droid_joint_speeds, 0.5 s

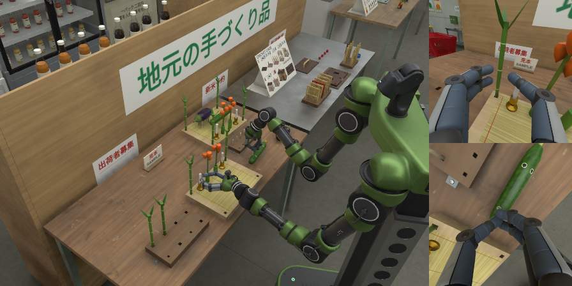R joints 37 11 110 24 -96 132, 465 -483 88, -9 -12 -99, -95 -27 12, 0, tips 0 -5 144, 12 1 145, -12 3 146. L joints -36 12 82 60 -13 33, 669 -143 152, 99 -11 -6, -11 -99 2, 24, tips 0 21 146, 12 -20 146, -12 -20 147. Torso joints 594. Base. Camera 465 1050 1372, 10 -76 -64, -99 -16 3

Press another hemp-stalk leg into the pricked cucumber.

[0.00, -0.02, -0.02, -0.01, 0.04, -0.02, 1.00, 0.000, 0.018, -0.010, 0.000, -0.015, -0.006, 0.000, -0.015, -0.007, 0.00, 0.01, -0.01, 0.00, 0.00, 0.00, 0.81, 0.000, 0.000, 0.000, 0.000, 0.000, 0.000, 0.000, 0.000, 0.000, -0.001, 0.000, 0.000, 0.000]
